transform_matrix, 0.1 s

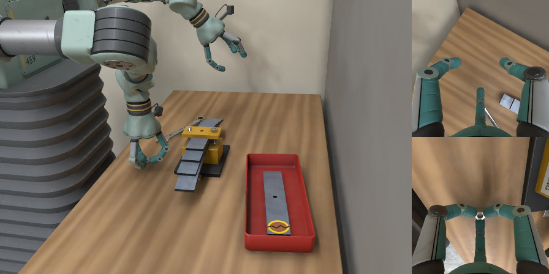R 328 26 855, 0 1 -100, 77 -64 0, 13, tips 0 -15 131, 12 7 132, -13 7 131. L 498 418 1040, 57 25 -78, 75 -55 37, 80, tips 0 48 147, 41 -24 147, -41 -24 147. Base. Camera 698 -824 1368, -21 87 -44, 98 21 -4
right matrix: 0.643 0.766 0.002 0.328 0.766 -0.643 0.007 0.026 0.007 -0.003 -1.000 0.855; gripper: 0.013; thumb: 0.000 -0.015 0.131; index: 0.012 0.007 0.132; middle: -0.013 0.007 0.131
left matrix: 0.340 0.750 0.567 0.498 0.796 -0.551 0.252 0.418 0.501 0.366 -0.784 1.040; gripper: 0.080; thumb: 0.000 0.048 0.147; index: 0.041 -0.024 0.147; middle: -0.041 -0.024 0.147
base: 0.000 0.000 0.000

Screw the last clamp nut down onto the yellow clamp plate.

right matrix: 0.643 0.766 0.001 0.327 0.766 -0.643 0.007 0.027 0.006 -0.004 -1.000 0.863; gripper: 0.000; thumb: 0.000 -0.012 0.130; index: 0.007 0.004 0.128; middle: -0.007 0.004 0.128
left middle: -0.042 -0.024 0.147
